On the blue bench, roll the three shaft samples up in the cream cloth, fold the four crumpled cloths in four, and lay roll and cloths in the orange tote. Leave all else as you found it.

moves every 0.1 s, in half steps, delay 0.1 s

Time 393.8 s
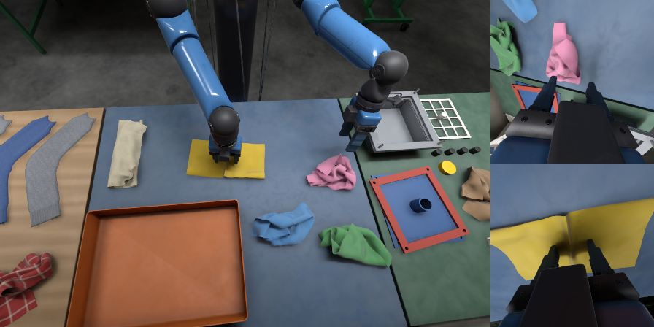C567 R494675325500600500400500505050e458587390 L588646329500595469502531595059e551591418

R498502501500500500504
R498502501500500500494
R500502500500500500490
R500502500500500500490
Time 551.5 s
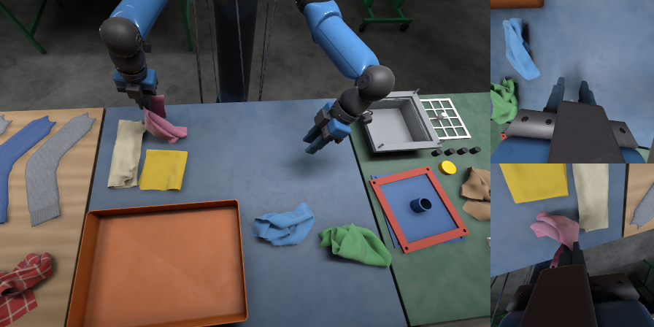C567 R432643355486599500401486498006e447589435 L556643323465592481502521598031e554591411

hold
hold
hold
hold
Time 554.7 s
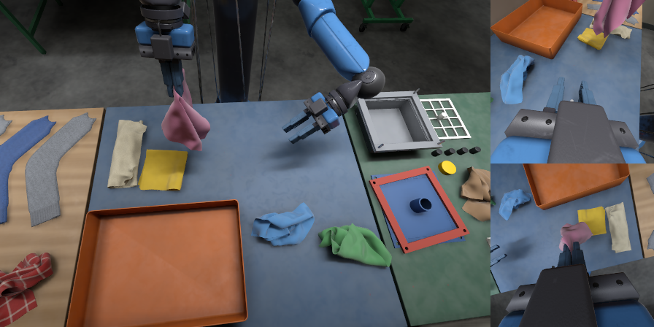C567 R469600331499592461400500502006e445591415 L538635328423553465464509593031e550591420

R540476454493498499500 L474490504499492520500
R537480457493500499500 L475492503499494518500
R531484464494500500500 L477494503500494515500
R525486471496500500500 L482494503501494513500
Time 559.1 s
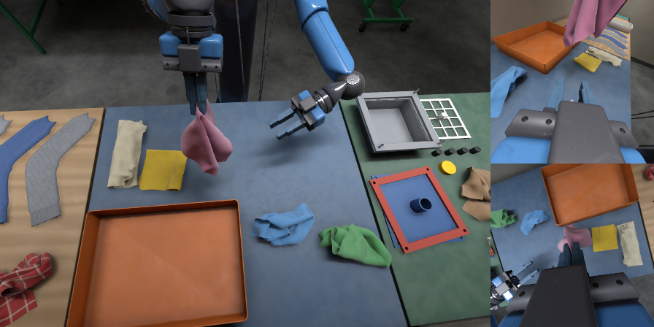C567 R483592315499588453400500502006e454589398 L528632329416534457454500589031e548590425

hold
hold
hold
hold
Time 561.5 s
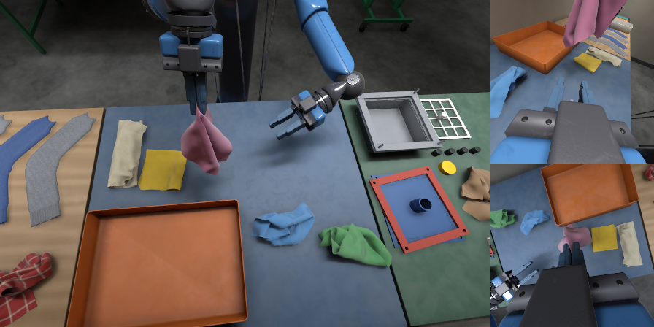C567 R483592315499588453400500502006e454589398 L528632329416534457454500589031e548590425

hold
hold
hold
hold
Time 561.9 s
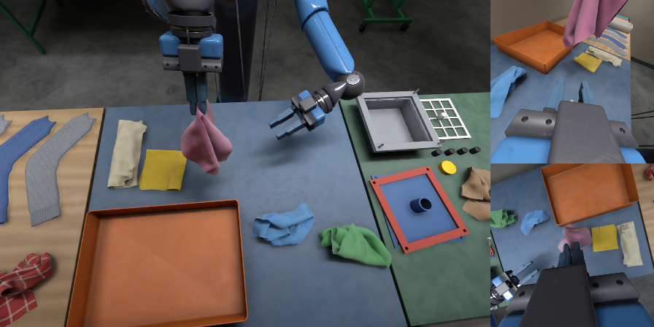C567 R483592315500588453400500502006e454589398 L528632329416534457454500589031e548590425

hold
hold
hold
hold
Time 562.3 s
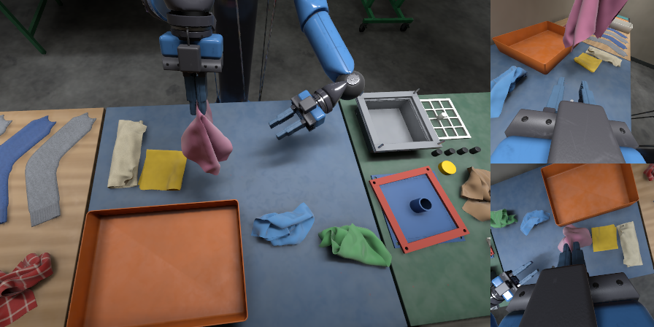C567 R483592315499588453400500502006e454589398 L528632329416534457454500589031e548590425

hold
hold
hold
hold
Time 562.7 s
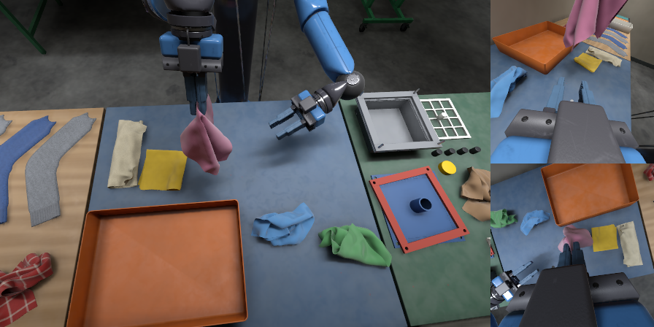C567 R483592315499588453400500502006e454589398 L528632329416534457454500589031e548590425

hold
hold
hold
hold
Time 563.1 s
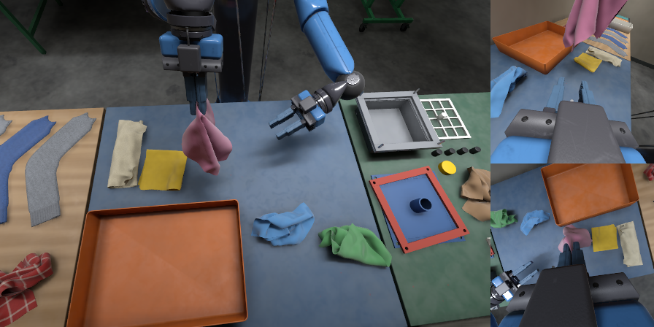C567 R483592315499588453400500502006e454589398 L528632329416534457454500589031e548590425

hold
hold
hold
hold
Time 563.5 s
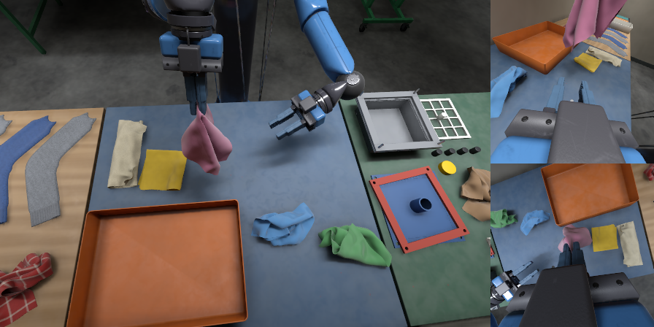C567 R483592315500588453400500502006e454589398 L528632329416534457454500589031e548590425

hold
hold
hold
hold
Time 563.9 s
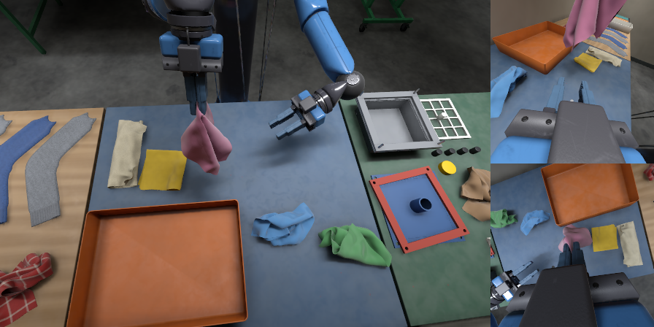C567 R483592315500588453400500502006e454589398 L528632329416534457454500589031e548590425

hold
hold
hold
hold
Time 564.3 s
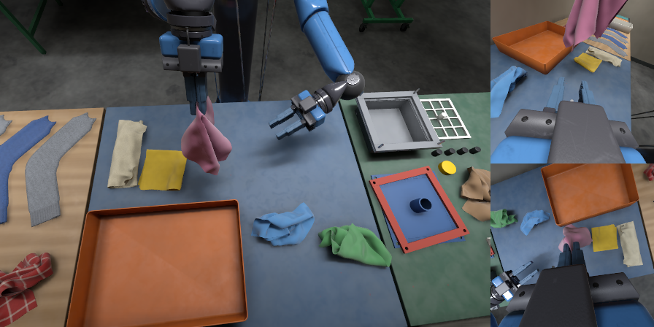C567 R483592315499588453400500502006e454589398 L528632329416534457454500589031e548590425

hold
hold
hold
hold
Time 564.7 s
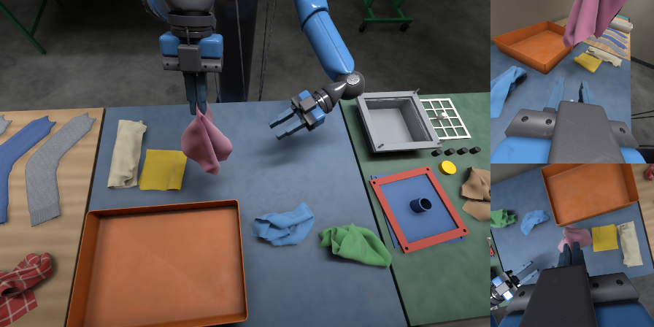C567 R483592315500588453400500502006e454589398 L528632329416534457454500589031e548590425

hold
hold
hold
hold
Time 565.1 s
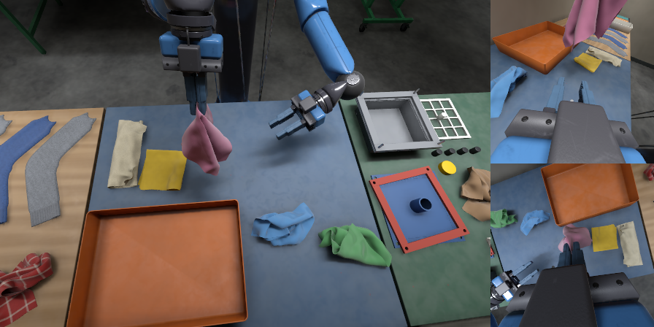C567 R483592315500588453400500502006e454589398 L528632329416534457454500589031e548590425

hold
hold
hold
hold
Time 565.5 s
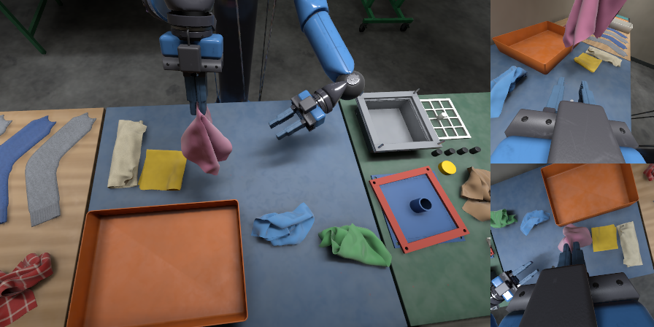C567 R483592315499588453400500502006e454589398 L528632329416534457454500589031e548590425

hold
hold
hold
hold
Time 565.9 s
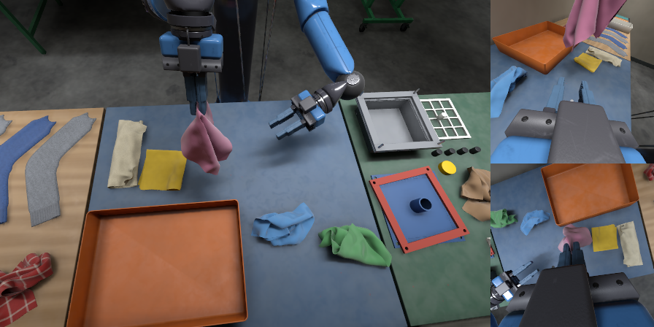C567 R483592315500588453400500502006e454589398 L528632329416534457454500589031e548590425

hold
hold
hold
R500500500498502501500
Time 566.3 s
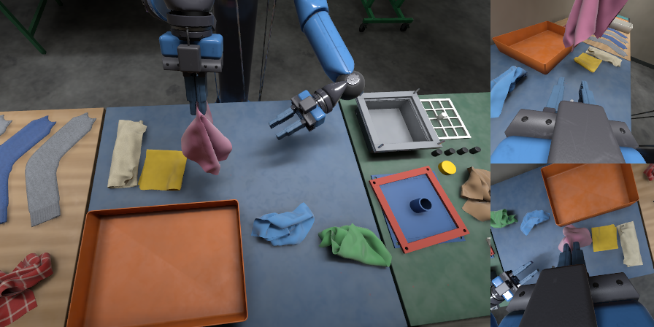C567 R483592315500588453400500502006e454589398 L528632329416534457454500589031e548590425

R500500500498504501500 L497498499498500501500
R501500497499506498500 L496498500499498503500
R503500497501508497500 L495498498499498503500
R503500497499512496500 L492498497497498503500
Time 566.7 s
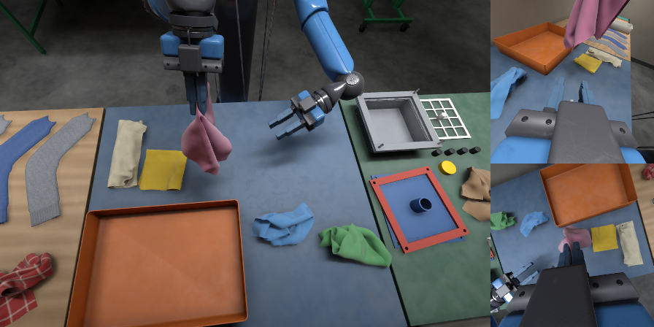C567 R483592314498588452400500504006e454589398 L528632329416533457454500589031e548590426

R503500497499514496500 L492496497497496503500
R502500495499518496500 L490496497498496505500
R504500494498520494500 L490496496496496506503
R504502494498520494500 L489496494496494506500
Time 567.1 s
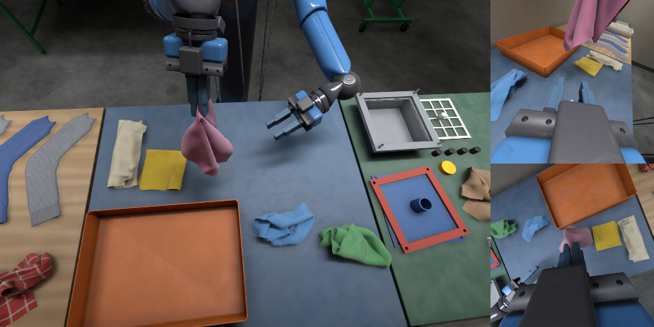C567 R484592313496588452401503515006e455589397 L526631328416530454452500588031e548590427

R504502494498522494500 L488496496496494506500
R504500494498522494500 L488496496496496506500
R502500495498522494500 L488496496496496506500
R504502494498520494500 L488494496496496506500
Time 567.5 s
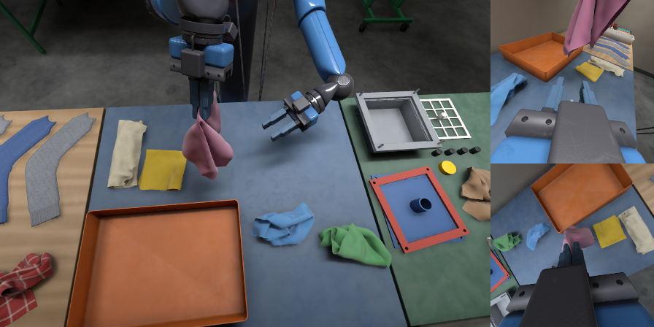C567 R485593312491587452405508531006e456588396 L523631327417525450449501586034e548590428

R504502494498520494500 L488496496496496506500
R504500494498522494500 L488496496496494506500
R504502494498522494500 L488496496496494506503
R502502495498520494500 L490496496496496506500
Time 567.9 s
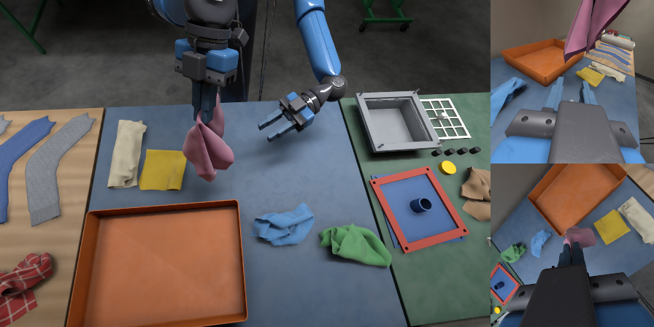C567 R485593311487587452412512546006e458588394 L520630326418520447446501584034e549589429

R502502495498520494500 L490496496496496506500
R504500494498520494500 L487494494496496506500
R504500494498522494500 L488494496496496506500
R505502496498522494500 L490496496496494506500
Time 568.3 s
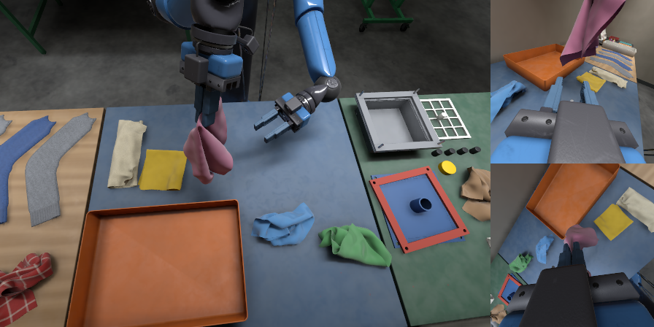C567 R486593309483587453421517559006e460587392 L518629325419514443443501582037e549589430

R505502496498520494500 L490496496496494506500
R504500494498520494500 L488496496496496506503
R504500494498520494500 L488496496498496505500
R503502497499518496500 L490496496498496505500
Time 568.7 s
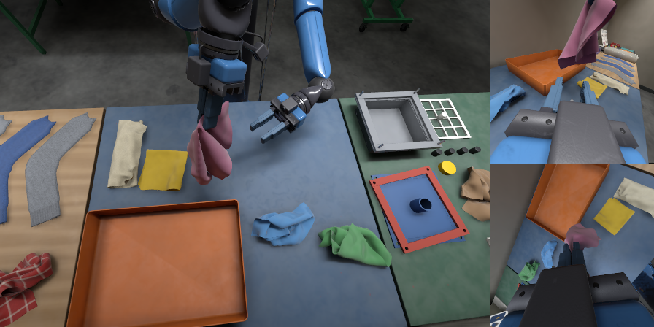C567 R487594308479587455434521572006e462586390 L515628324421508440440501580037e551589431

R501502497499516496500 L492496497498496505500
R501500497499514496500 L493496499497498503500
R503500497499510496500 L493498499497498503500
R502500499501508497500 L496498500
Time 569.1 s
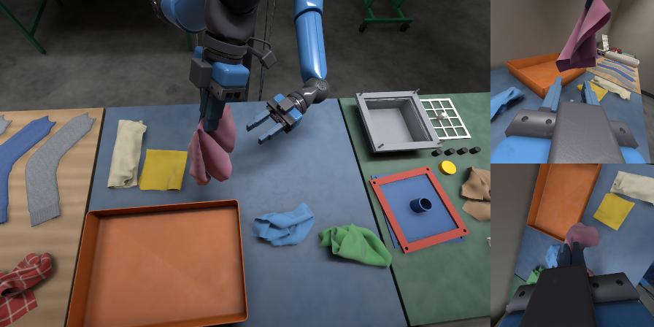C567 R488594307477587456442524578006e463586389 L513627323422505438438500578040e551589431

R500500500
R500500500500502500500
hold
hold
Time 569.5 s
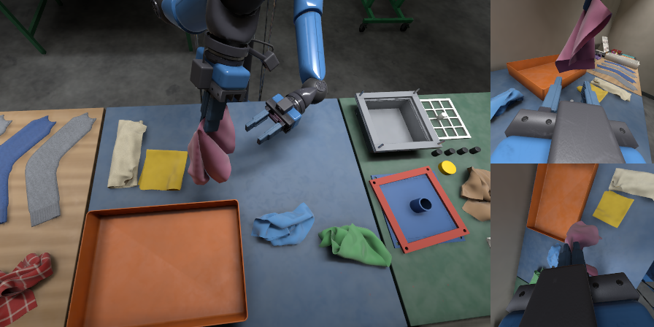C567 R488594307476587458445524580006e463585388 L513627323422504437437500578040e551589431

hold
hold
hold
hold
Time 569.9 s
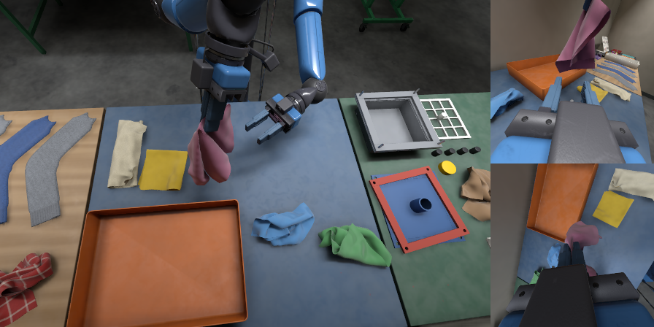C567 R488594307476587457445524580006e463585388 L513627323422504437437500578040e551589431

hold
hold
hold
hold
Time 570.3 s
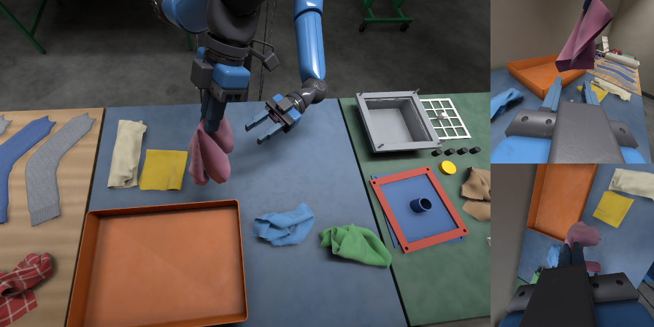C567 R488594307476587457445524580006e463585388 L513627323422504437437500578040e551589431

hold
hold
hold
hold
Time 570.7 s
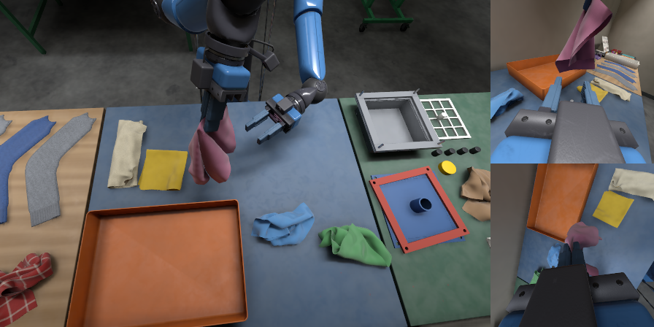C567 R488594307476587457445524580006e463585388 L513627323422504437437500578040e551589431

hold
hold
hold
hold
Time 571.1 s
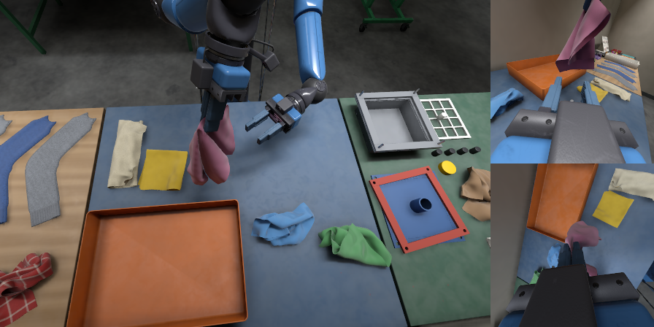C567 R488594307476587457445524580006e463585388 L513627323422504437437500578040e551589431

hold
hold
hold
hold
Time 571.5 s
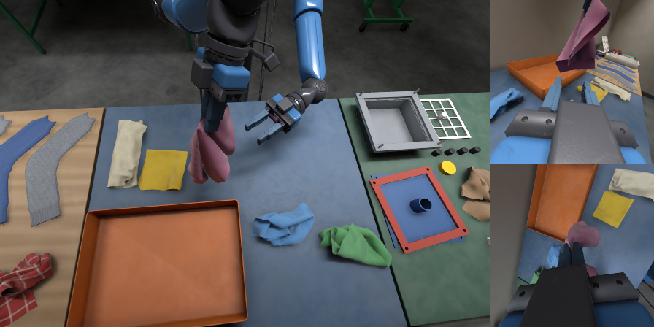C567 R488594307476587457445524580006e463585388 L513627323422504437437500578040e551589431

hold
hold
hold
hold
